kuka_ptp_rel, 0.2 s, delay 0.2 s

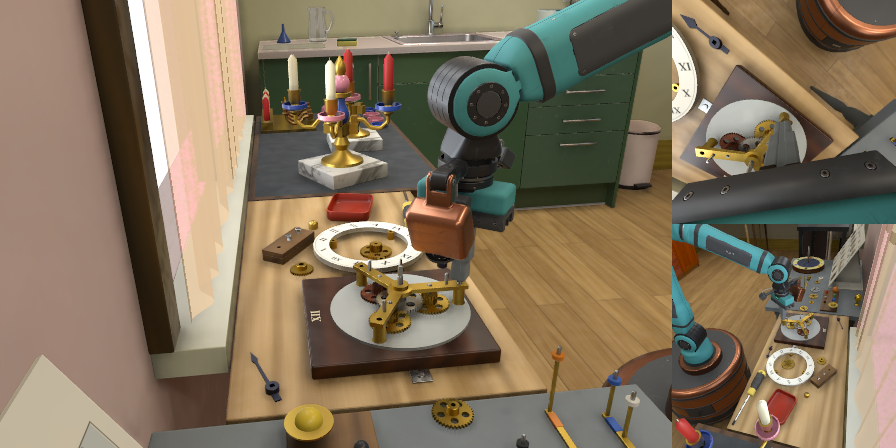R joints -25 -1 115 0 66 -48, 563 234 73, 0 0 -100, -96 29 0, 0. Camera 548 897 417, 24 -89 -39, -97 -25 -3

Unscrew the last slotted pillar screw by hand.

PTP_REL {A1 0.23, A2 -0.04, A3 0.04, A4 0.48, A5 -0.10, A6 -23.85}
GRIP(0.3)
